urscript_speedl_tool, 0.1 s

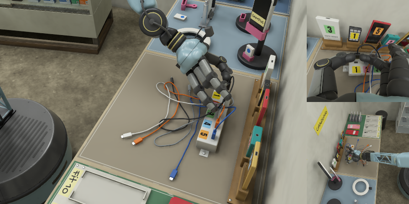R 213 629 660, 77 44 -46, -44 -16 -89, 9, tips 0 -18 159, 30 95 177, 0 14 160, -30 95 176. Camera 721, 0 73 68, 100 1 0

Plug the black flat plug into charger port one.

speedl(in_tool([-0.016, -0.002, 0.004, 0.04, 0.00, -0.02]), a=5)
rq_move(255)
set_thumb([0.000, 0.000, 0.000])
set_index([0.000, 0.000, 0.000])
set_middle([0.000, 0.000, 0.000])
set_ring([0.000, 0.000, 0.000])
